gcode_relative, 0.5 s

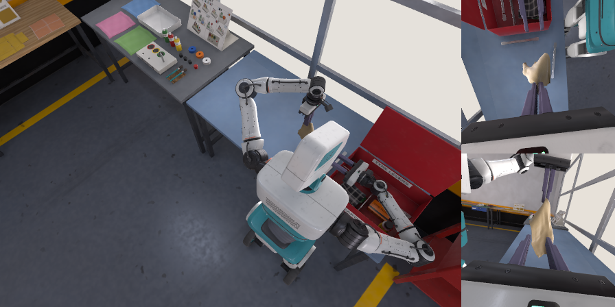R 372 28 241, 3 100 -7, 100 -3 1, 40. L 390 204 352, 0 0 -100, -100 3 0, 5. Base. Camera -379 -138 1489, 30 39 -87, 69 -72 -8

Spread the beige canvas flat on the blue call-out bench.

T2 G91 G1 X0.7 Y-2.5 Z0.1 A-0.2 B0.3 C13.5 S0.0
